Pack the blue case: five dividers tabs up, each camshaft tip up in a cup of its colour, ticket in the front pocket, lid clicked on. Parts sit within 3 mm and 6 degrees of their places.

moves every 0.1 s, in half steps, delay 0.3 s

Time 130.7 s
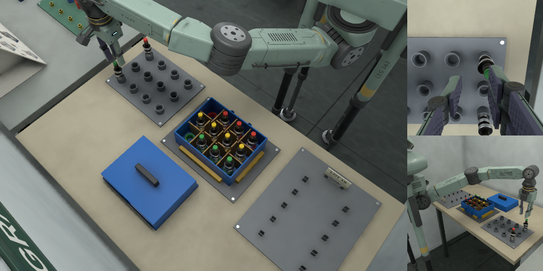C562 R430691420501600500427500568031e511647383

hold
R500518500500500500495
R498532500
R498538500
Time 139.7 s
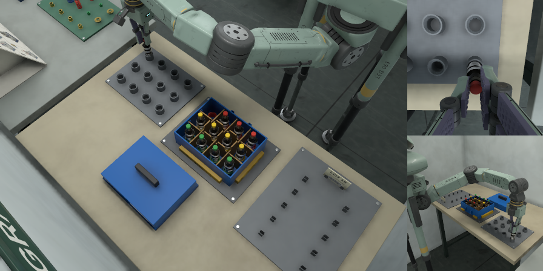C562 R449699445500600501427500568012e513644380

R546438445e537470448
R559466427e548482423
R566490422e550504411
R569500416e550520409
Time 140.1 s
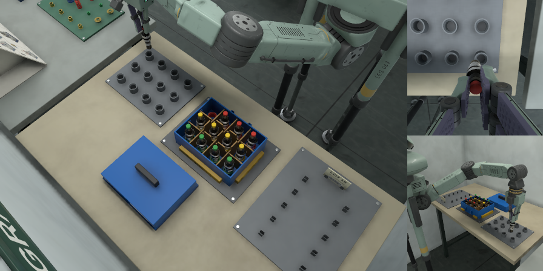C562 R453683441499600500427499568012e516637380

R571502415e558520412
R571500417e566510420
R571500417e572506425
R571500415e577508430
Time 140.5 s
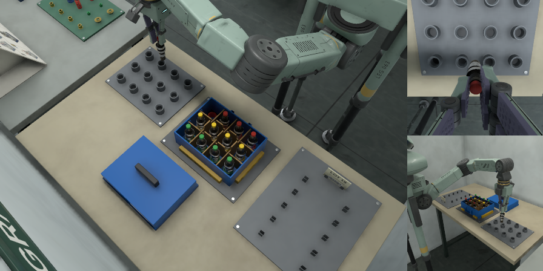C562 R467680424499600501427499568012e527637362

R569500414e580512435
R569500416e583516439
R571500417e594504447
R571502419e597502454
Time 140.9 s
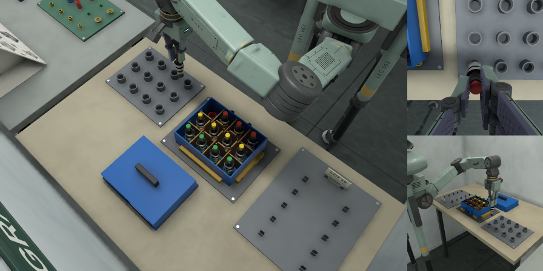C562 R481680407499600501426499568012e542639345

R569500418
R554500434
R539502452
R520500475
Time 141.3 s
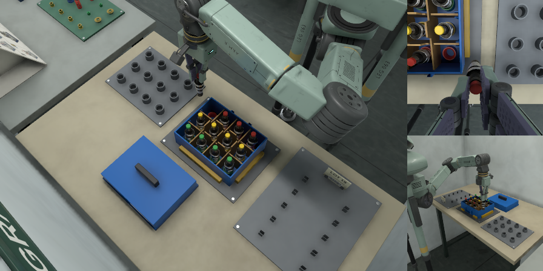C562 R496680389499600501426499568012e561640334

hold
R500500500
hold
R500504500
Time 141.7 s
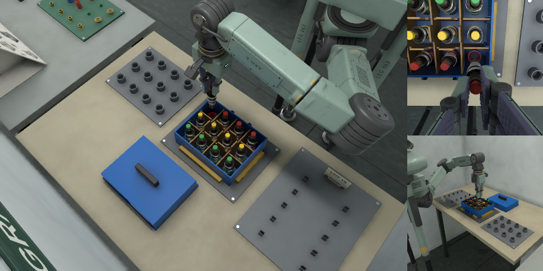C562 R503680380500600501426499568012e574643329

R500528500
R500554500
R500564500
R500560500e500534490
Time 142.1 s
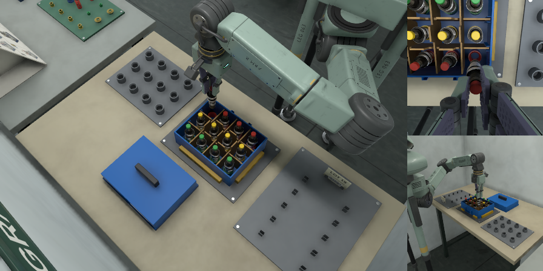C562 R503681380500600500427500568012e574643329

R500550500
R500540500
R502526500
R502516500
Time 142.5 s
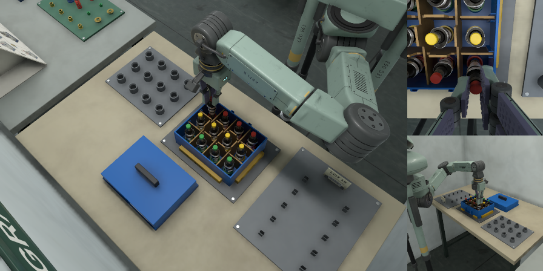C562 R503694380500600501427500568012e574649327

R500506500
hold
hold
R500502500500500500510
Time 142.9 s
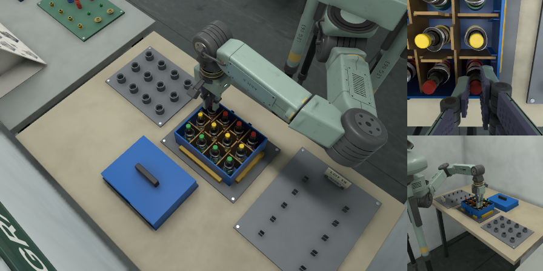C562 R503699380500600500426499568012e574652326

hold
hold
hold
hold
hold
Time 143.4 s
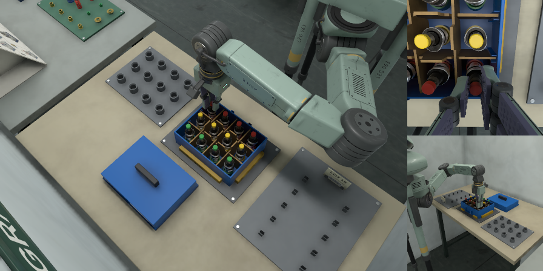C562 R503699380500600500426500568016e574652326

R500486500
R500462500
R505436497498502500509
R514418492498508500500
